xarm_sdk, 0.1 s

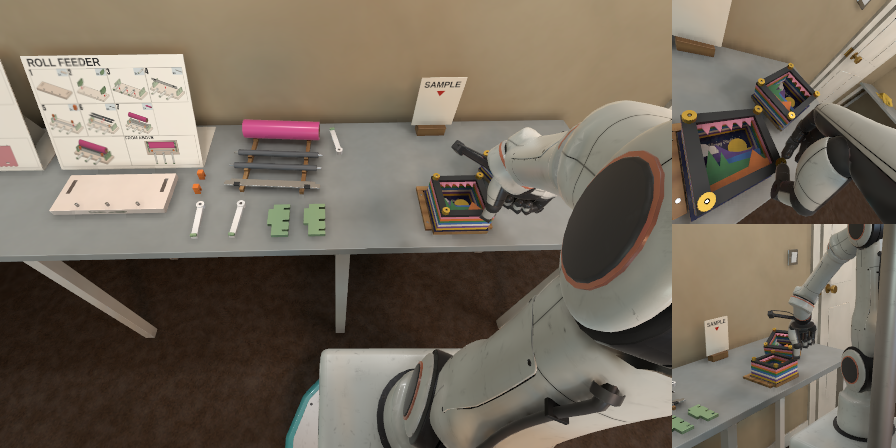R 488 -224 860, 0 1 -100, 64 -76 -1, 0, tips 24 50 155, 26 83 157, 9 61 105, -15 57 94, -30 55 85. Base. Head 0 54. Camera 13 156 1473, 58 0 -81, 0 -100 0
arm.set_servo_cartesian([488.1, -224.2, 860.5, -179.6, 0.0, 40.1])
arm.set_gripper_position(3)
arm.move_thumb(24.1, 50.3, 154.8)
arm.move_index(25.5, 82.7, 156.6)
arm.move_middle(9.1, 61.5, 105.2)
arm.move_ring(-14.6, 56.8, 93.9)
arm.move_little(-30.5, 55.3, 84.8)
base.move(0.0, 0.0, 0.0)
head.move(-0.1, 54.4)

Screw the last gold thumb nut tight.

arm.set_servo_cartesian([487.6, -223.2, 860.1, -179.9, -0.4, 28.6])
arm.set_gripper_position(2)
arm.move_thumb(25.1, 53.3, 152.9)
arm.move_index(26.5, 77.7, 154.6)
arm.move_middle(9.1, 61.5, 101.2)
arm.move_ring(-14.6, 57.8, 89.9)
arm.move_little(-29.4, 56.3, 81.9)
base.move(0.1, -0.2, 0.0)
